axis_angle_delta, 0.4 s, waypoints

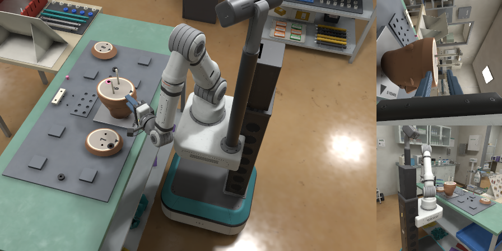R 354 175 192, 80 -60 -3, 3 -2 100, 30. Base. Camera -98 1051 1293, 14 -59 -79, -96 -26 3

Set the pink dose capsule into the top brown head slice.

position: 4.0 2.5 2.6; rotation: 0.61 0.72 -0.35 8.1; gripper: 2.6
base: 0.0 0.0 0.0
